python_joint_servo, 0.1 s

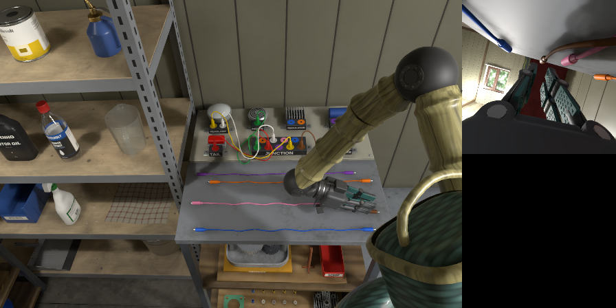R joints 130 -2 30 116 -53 -96 0, 525 -170 868, -29 -89 -36, 95 -31 0, 19. Torso joints 510. Base. Camera -71 274 1845, 68 -5 -73, -17 -98 -9
arm.servo_j([2.270, -0.038, 0.528, 2.030, -0.927, -1.681, -0.004])
arm.gripper.move(0.019)
torso.move(0.510)
base.move(0.000, 0.000, 0.000)

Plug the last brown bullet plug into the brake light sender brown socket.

arm.servo_j([2.265, -0.028, 0.520, 2.041, -0.940, -1.653, 0.007])
